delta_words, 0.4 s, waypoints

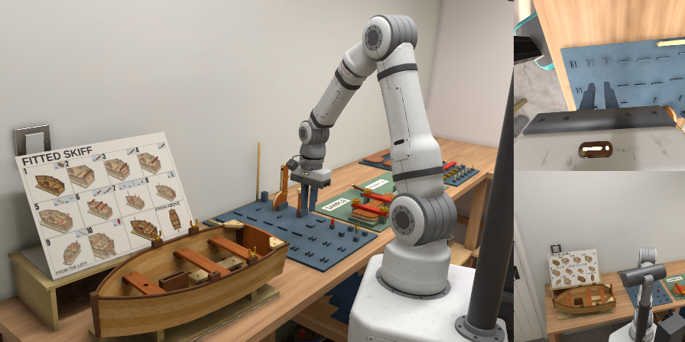R 170 547 1386, -1 100 0, -77 0 64, 17. Camera 698, 1 30 95, 100 -4 0

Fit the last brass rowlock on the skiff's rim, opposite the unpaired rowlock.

R right 119 down 42 away 87 ccw 2
